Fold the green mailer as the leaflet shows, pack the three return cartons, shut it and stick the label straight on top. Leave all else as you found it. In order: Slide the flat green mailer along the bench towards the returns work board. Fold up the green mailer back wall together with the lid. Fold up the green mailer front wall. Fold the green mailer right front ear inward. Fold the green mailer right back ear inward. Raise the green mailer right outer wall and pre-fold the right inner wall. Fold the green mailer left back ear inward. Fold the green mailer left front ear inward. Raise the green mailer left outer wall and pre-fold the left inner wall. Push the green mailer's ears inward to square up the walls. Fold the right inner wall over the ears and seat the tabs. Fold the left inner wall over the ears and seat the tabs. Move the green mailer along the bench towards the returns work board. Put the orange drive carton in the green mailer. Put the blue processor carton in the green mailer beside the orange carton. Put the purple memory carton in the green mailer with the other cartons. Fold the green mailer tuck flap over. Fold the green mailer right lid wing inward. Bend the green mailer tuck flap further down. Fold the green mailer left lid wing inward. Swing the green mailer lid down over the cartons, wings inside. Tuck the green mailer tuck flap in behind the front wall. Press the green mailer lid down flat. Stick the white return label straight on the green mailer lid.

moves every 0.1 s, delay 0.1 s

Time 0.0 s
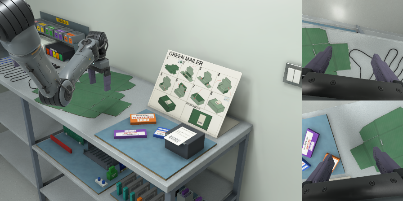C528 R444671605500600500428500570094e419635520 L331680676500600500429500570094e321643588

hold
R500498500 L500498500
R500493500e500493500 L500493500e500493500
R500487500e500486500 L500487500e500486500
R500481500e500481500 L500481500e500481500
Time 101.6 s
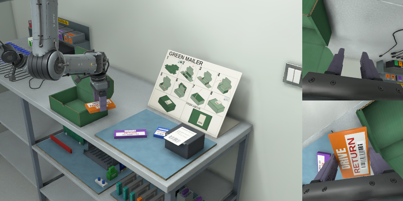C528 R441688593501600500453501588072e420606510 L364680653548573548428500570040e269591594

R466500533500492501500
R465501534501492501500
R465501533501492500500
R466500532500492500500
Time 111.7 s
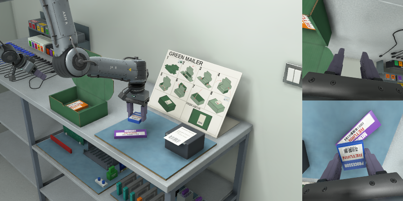C528 R480692573500600500412500548054e431605509 L364680653548573548429500570040e269591594

R450492511500505500500
R452494516500506501500
R454496522500506501500
R457497526500506500500
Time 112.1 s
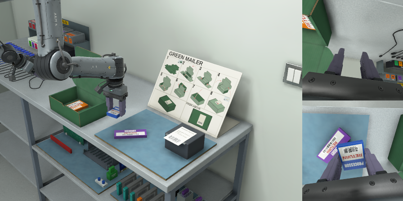C528 R458689580500600500417500556054e422605506 L364680653548573548428500570040e269591594

R460499529500505500500
R463500532501505500500
R464501534501505500500
R465501533500505500500
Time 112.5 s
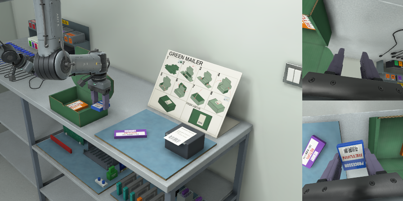C528 R441688594500600500422500562054e424606512 L364680653548573548428500570040e269591594

R465501534500505500500
R466501533500505500500
R471500528500504501500
R478500521500503501500
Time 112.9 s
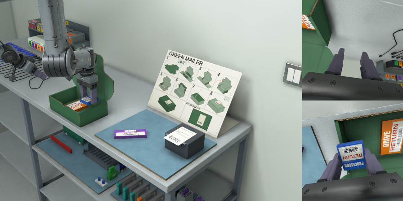C528 R427689609500600500427500568054e424608524 L364680653548573548428500570040e269591594

R488500511500502500500
R497500503
R500500500
hold
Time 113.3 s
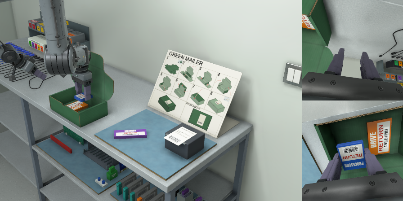C528 R422689613500600500428500570054e424609527 L364680653548573548428500570040e269591594

R500502500
R500512500
R501523500
R500531500
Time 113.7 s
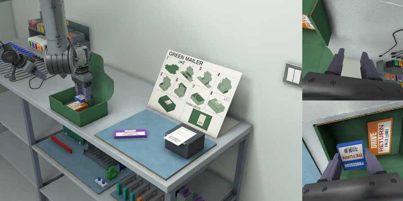C528 R422693613500600500428500570054e425609528 L364680653548573548428500570040e269591594

R500534500501499500500e507500514
R500530500e507499514
R501525500
R499520500
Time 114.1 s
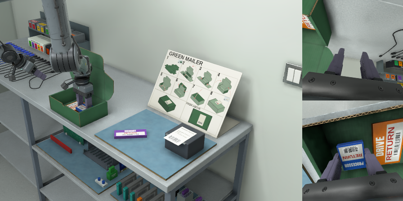C528 R423706613500600500428500569054e427608534 L364680653548573548428500570040e269591594

R500515500500500500515
R501508499
hold
R499500500
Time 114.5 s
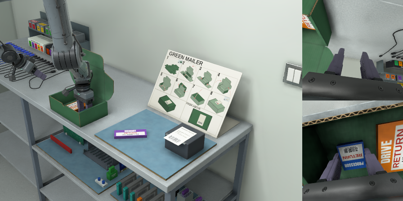C528 R423712613500600500428500569068e427608537 L364680653548573548428500570040e269591594

hold
hold
hold
R500487500
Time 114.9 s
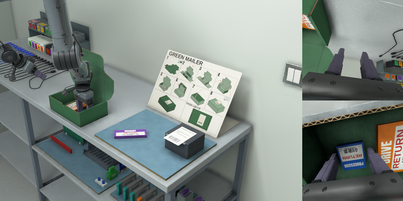C528 R422712613500600500428500569069e427608537 L364680653548573548429500570040e269591594

R500473500
R501463499
R502457499500501500504
R506456495500502500500
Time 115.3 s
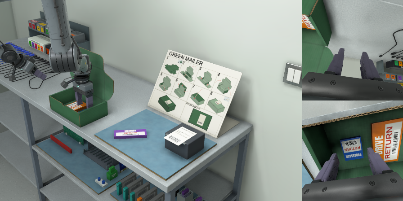C528 R423696613500600501428500570069e426608529 L364680653548573548429501570040e269591595

R512461487499505500500
R523476477499509500500
R532492470500512500500
R536500466500514500500
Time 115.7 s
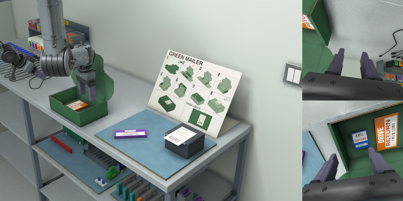C528 R432685604500600501437500578073e422607517 L364680653548573548429501570040e269591595

R536502466499514500500
R535503467499514500500
R535503467500514500500
R536504468500514499500
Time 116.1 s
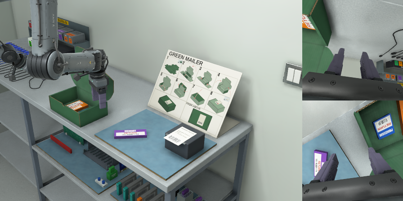C528 R447686588499600500456500590073e414605509 L364680653548573548429501570040e269591595

R538506470500514499500e491498495
R539508472500514500500
R540509474500513500500
R540511478500513500500
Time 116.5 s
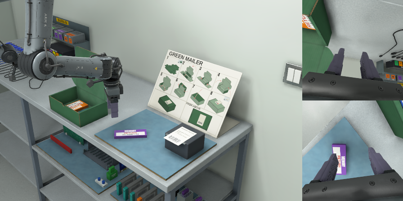C528 R464690575500600501476499597073e410605510 L364680653548573548429500570040e269591595

R539512481499512499500
R531511486499510499500
R524509490500508500500
R513505496500504500500
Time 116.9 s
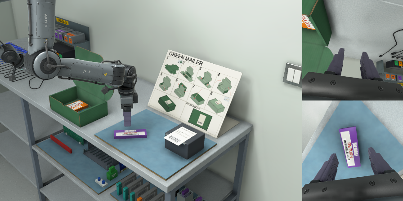C528 R478695568500600500491500600073e413607516 L364680653548573548429501570040e269591594

hold
hold
hold
R500511500
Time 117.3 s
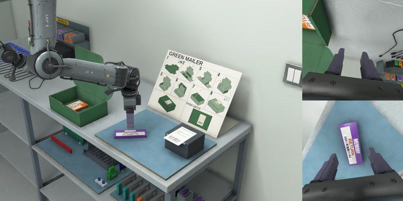C528 R479695568500600500492500600073e414607516 L364680653548573548429500570040e269591594

R501523500
R501526500
R500525500
R500522499
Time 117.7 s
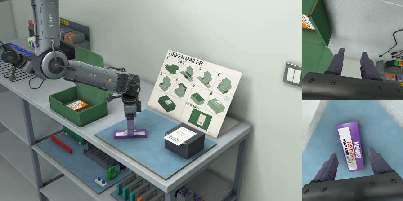C528 R479706568500600500492500600073e419607517 L364680653548573548428500570040e269591594

R500517499
R500509500
R500503501
R500500500
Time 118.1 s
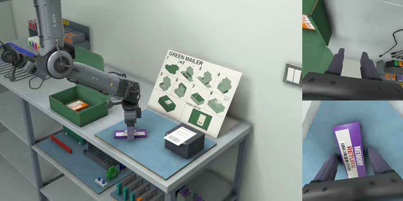C528 R479711568500600500492500600073e422607518 L364680653548573548428500570040e269591594

R500500500500500500497
R500500500
hold
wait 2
R500500500500500500497
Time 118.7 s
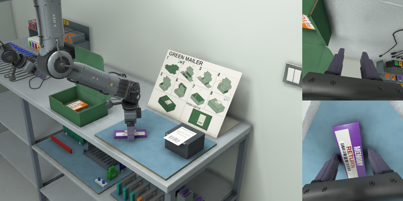C528 R479711568500600500492500600070e422607518 L364680653548573548429500570040e269591594

hold
R500500500500500500497
hold
R500500500500500500497
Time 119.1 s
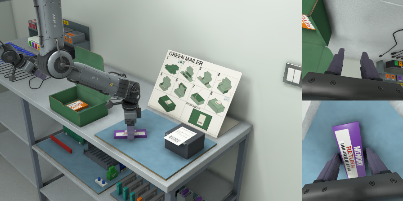C528 R479711568500600500492500600064e422607518 L364680653548573548429500570040e269591595

hold
R500500500500500500497
hold
R500500500500500500497
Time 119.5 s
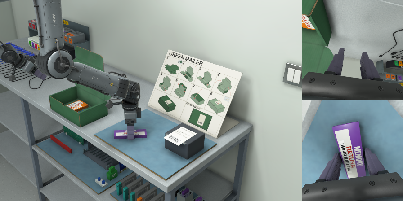C528 R479711568500600500492500600058e422607518 L364680653548573548429500570040e269591595

hold
R500500500500500500497
hold
R500500500500500500497
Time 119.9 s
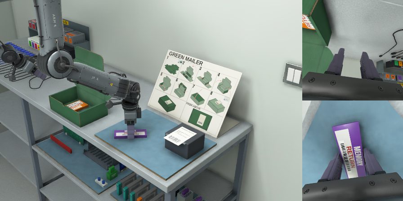C528 R479711568500600500492500600052e422607518 L364680653548573548429500570040e269591594

hold
R500500500500500500497
hold
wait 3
R500489500
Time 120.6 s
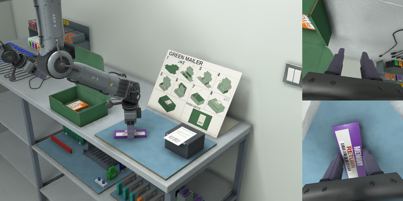C528 R479711568500600500492500600047e422607518 L364680653548573548429500570040e269591594

R500477500
R498466500500499500500e486498490
R496460501500496500500
R490464504500491500500
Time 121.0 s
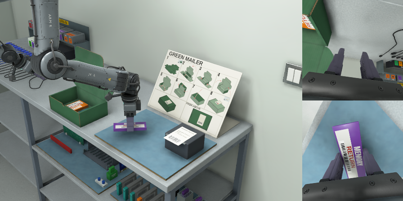C528 R478697568500600500490500599047e415607515 L364680653548573548429501570040e269591595

R482473507500486500500
R478484507500483500500
R478492508500482500500
R480497509500482501500
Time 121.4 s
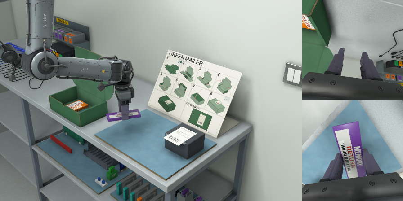C528 R470688571501600500466500594047e411605510 L364680653548573548429500570040e269591595

R480499510500482501500
R481499510500482500500
R481500510500482500500
R481500512500482500500
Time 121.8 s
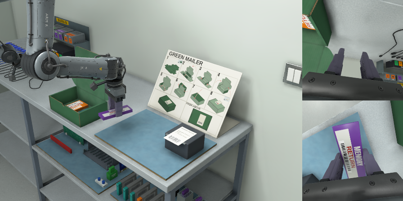C528 R461688576500600500441500581047e414604507 L364680653548573548429500570040e269591595

R481500513500482500500
R482500513500483500500
R483500514500483500500
R483500514500482501500
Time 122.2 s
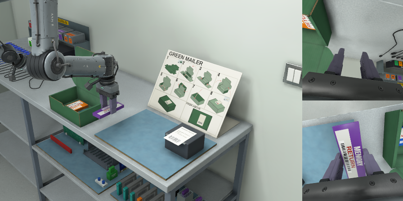C528 R453688582501600500422501562047e420604505 L364680653548573548429500570040e269591594

R483500514500482501500
R482500515500482500500
R483500514500482500500
R483500514500483500500
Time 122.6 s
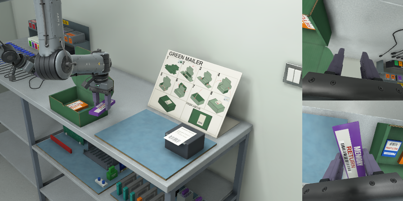C528 R446688589500600500407500538047e425605508 L364680653548573548428500570040e269591594

R483501514500483500500
R484501515500482501500
R483500515500482501500
R482500516500483500500
